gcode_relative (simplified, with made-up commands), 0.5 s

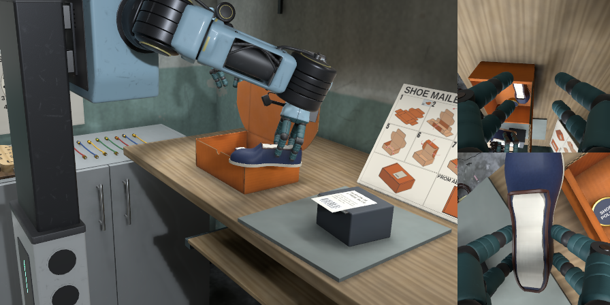R 437 -142 994, -33 -3 -94, 51 84 -21, 33, tips 18 -24 130, 19 24 130, -19 28 131, -19 -25 130. L 568 298 1088, -6 -31 -95, 100 -1 -6, 44, tips 19 30 131, 19 -30 131, -19 -30 131, -19 30 131. Base. Camera -339 -1060 1376, 53 79 -31, 83 -55 1

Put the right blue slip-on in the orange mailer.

T1 G91 G1 X-7.5 Y114.0 Z26.3 A-5.8 B2.0 C-38.1 S18.2
T2 G91 G1 X0.0 Y0.3 Z-0.1
